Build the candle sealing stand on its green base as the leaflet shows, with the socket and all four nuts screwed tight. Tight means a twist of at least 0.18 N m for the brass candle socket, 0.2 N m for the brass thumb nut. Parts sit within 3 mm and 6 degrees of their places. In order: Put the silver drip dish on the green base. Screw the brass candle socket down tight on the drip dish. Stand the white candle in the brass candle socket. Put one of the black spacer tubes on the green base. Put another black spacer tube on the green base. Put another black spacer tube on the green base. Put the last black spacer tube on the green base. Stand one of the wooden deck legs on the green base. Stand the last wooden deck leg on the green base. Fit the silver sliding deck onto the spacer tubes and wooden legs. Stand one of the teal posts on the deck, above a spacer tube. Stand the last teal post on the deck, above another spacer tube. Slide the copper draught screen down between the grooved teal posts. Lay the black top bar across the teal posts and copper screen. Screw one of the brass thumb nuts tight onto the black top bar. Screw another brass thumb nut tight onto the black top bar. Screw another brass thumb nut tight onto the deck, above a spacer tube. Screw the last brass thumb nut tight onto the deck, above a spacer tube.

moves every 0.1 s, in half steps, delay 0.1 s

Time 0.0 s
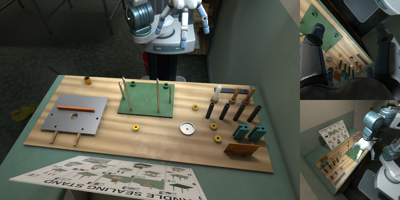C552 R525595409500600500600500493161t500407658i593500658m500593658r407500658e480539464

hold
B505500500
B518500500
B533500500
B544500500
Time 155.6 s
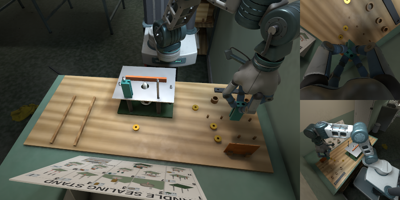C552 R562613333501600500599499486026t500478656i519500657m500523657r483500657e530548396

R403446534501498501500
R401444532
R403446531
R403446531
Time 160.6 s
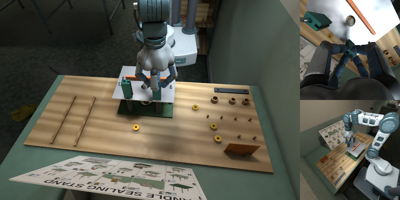C552 R498612355500600500599500488029t500476656i521500657m500524657r481500657e495539427

hold
Rt500500501i504500500m500501500r494500500
Rt500500501i504500500r494500500
Rt500499501
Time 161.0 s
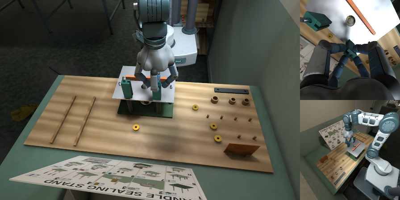C552 R498612355500600500599500488034t500474657i524500657m500527657r476500657e495539427

hold
hold
R500474500
R503446500
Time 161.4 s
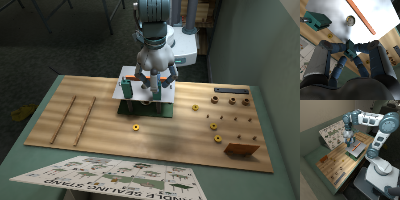C552 R498612355500600500599500488035t500473657i527500657m500527657r473500657e495539427

R517432489499506499500
R538440476500512500500
R565476458500520500500
R587514446500526500500
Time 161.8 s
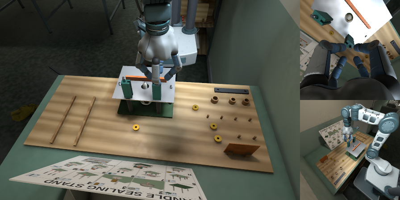C552 R503599352500600499598500482035t500473657i527500657m500527657r473500657e499539423

R594534439500530500500
R594536439500530500500
R594534442500530500500
R594534442499530499500
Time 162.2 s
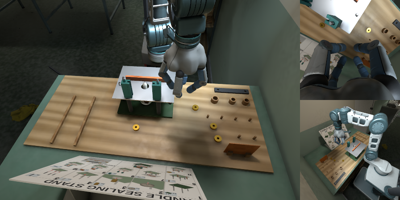C552 R522605340500600500592500462035t500473657i527500657m500527657r473500657e509541409

R594536439499530499500
R594536439499530499500
R594536439497530500500
R595536441497530500500
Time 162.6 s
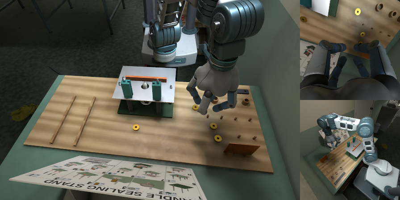C552 R539612329500600501583500445035t500473657i527500657m500527657r473500657e518545398

R592536441499530499500
R592536441499530499500
R587542443497528500500
R578550451497524500500
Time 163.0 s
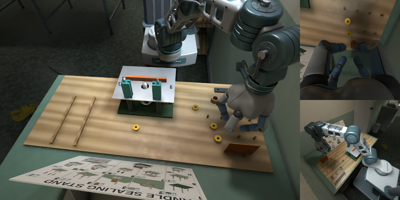C552 R561620315500600501567501426035t500473657i527500657m500527657r473500657e536561381

R548552469499514499500
R517546486
R499526496
hold
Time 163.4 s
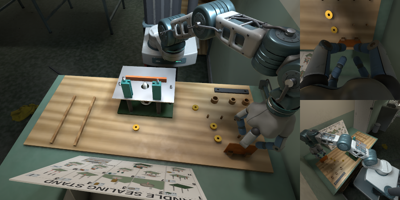C552 R569629310500600501561501420035t500473657i527500657m500527657r473500657e541569376

hold
hold
hold
R500500500
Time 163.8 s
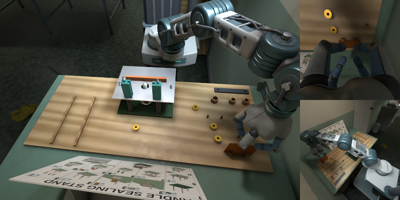C552 R569630310500600500561500421035t500473657i527500657m500527657r473500657e540568376

R500502500
R500516500
R499532501
R499544501
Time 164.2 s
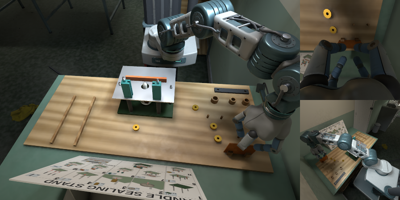C552 R569633310500600500561500421035t500473657i527500657m500527657r473500657e540568376

R500546500
R500540500
R500530500
R500516500
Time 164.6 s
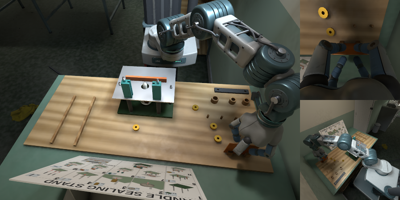C552 R569642310500600500561500421035t500473657i527500657m500527657r473500657e540569376

hold
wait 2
Rt500505500i496500500m500497500r504500500
hold
Rt500505500r504500500
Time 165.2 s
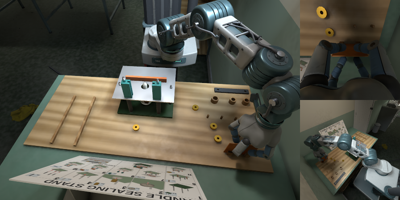C552 R569643310500600500561500421034t500474657i526500657m500527657r473500657e540569376

Rt500505500i496500500m500497500r504500500
Rt500505500i496500500m500497500r504500500
Rt500505500i496500500m500497500r504500500
Rt500505500i496500500m500497501r505500500
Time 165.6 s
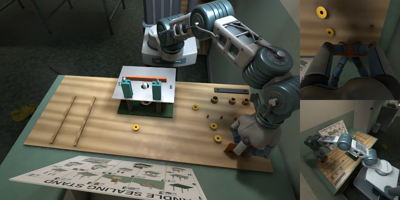C552 R569643310500600500561500421022t500481657i521500657m500522657r479500657e540569376

Rt500505500i496500500m500497501r505500500
Rt500505500i496500500m500496500r505500500
Rt500505500i496500500m500495500r505500500
Rt500505500i496500500m500495500r505500500
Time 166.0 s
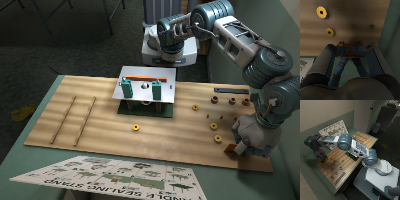C552 R569643310500600500561500421013t500487658i516500657m500519657r484500658e540569376

Rt500500499i496500500m500495500r500500499
Rt500499499i496500500m500495500r499500499
Ri495500500m500500499
Rt500506498i495500497m500494497r507500497
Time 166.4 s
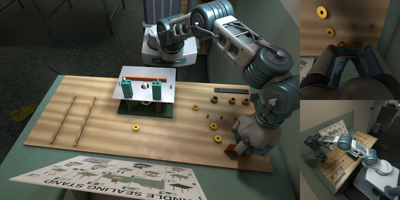C552 R569643310500600500561500421009t500487658i513500657m500515658r484500658e540569376

Rt500515492i483500489m500481488r521500489
Rt500522487i472500479m500469479r531500480
Rt500523485i468500476m500467476r532500477
Ri469500477m500469478r531500478
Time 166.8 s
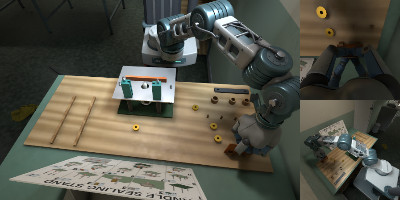C552 R569643310500600500561500421003t500490657i510500656m500512656r488500656e540569376

Rt500521486
hold
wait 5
R499470501
R496444501
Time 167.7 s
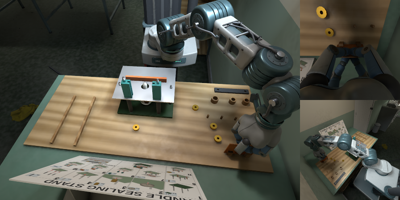C552 R569642310500600500561500421003t500490656i510500656m500512656r488500656e540569376

R478422512
R457416524
R434422538
R421432544
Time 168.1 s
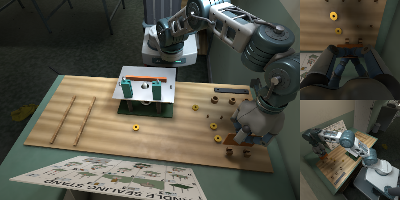C552 R563627313500600500561499421003t500490656i510500656m500512656r488500656e537563379

R414440548
R412442550
R412442550501500501500
R414442548
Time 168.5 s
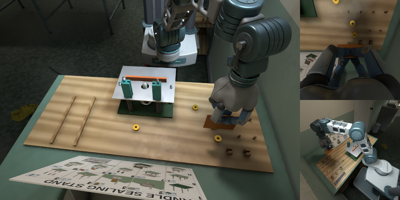C552 R543613324500600499561499421003t500490656i510500656m500512656r488500656e522547394

R414442548
R412442550i469499476m501470479r530499478
R412442550
R414442548
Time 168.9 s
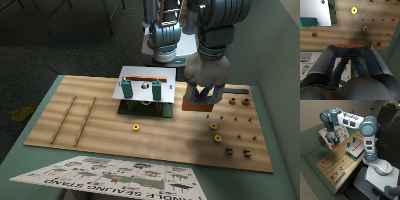C552 R526601334500600499561499421003t500490656i510500656m500512656r488500656e512542406

R414442548
R412442550
R412440550i469499476m501470479r531499478
R411442548i469499476m501470479r531499478
